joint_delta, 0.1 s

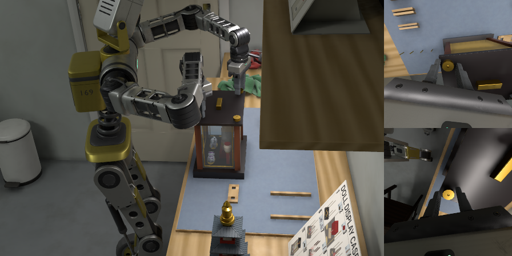R joints 102 50 -89 133 -77 92 148, 304 -153 269, 0 0 -100, 90 44 0, 36. L joints 101 11 -95 76 102 -90 -148, 485 12 270, 0 0 -100, -52 -85 0, 36. Torso joints 466. Base. Camera 217 -1663 1186, 4 84 -54, 99 -8 -6

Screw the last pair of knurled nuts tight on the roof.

R500500500501500500500500 L517500515493511477504500
